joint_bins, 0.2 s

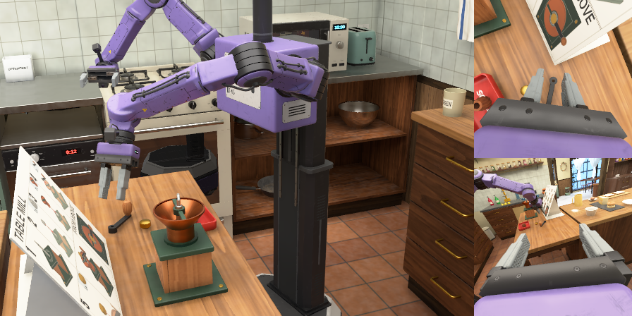R joints 152 27 -38 105 113 -118 74, 467 -368 242, 48 87 -7, 88 -48 1, 94. L joints 114 24 51 81 60 82 76, 654 220 103, 39 37 -85, 68 -74 -1, 35. Torso joints 766. Base. Camera 1027 1376 650, -50 -79 -36, -84 54 -2

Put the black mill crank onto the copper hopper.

128 128 128 128 128 128 128 255 125 127 128 128 127 126 130 96 128 128 128 128
